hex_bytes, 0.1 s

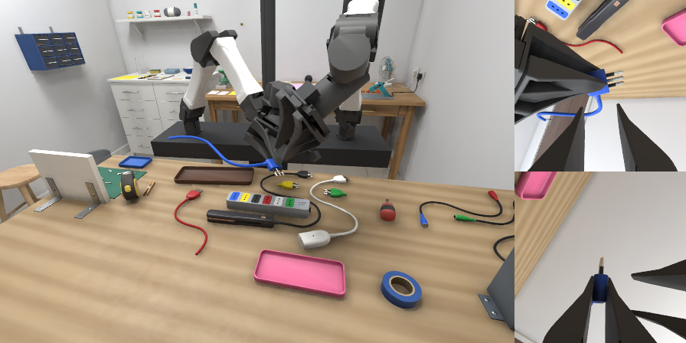R 34 260 483, -28 11 -95, 46 -85 -24, 13. L 47 221 470, -77 63 -12, 41 34 -84, 33. Camera 1227, -2 50 87, 100 4 0

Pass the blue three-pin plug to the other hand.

7D47B07F08277F971BF5688E81A8087FE8718A3732
